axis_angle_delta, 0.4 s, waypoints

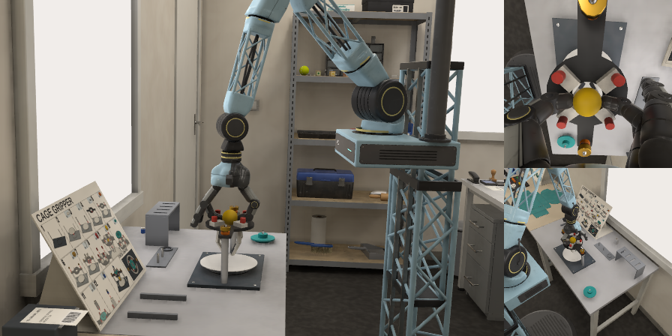R 529 200 154, 0 1 -100, 100 -9 0, 41, tips 0 -34 158, 30 100 175, 0 30 160, -30 95 176. Base. Camera 515 1873 574, -3 -99 -15, -100 2 3

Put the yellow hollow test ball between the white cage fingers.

position: 0.0 0.0 0.0; gripper: 4.3; thumb: 0.0 -0.1 0.0; index: 0.0 0.0 0.0; middle: 0.0 0.1 0.0; ring: 0.0 0.0 0.0
base: 0.0 0.0 0.0
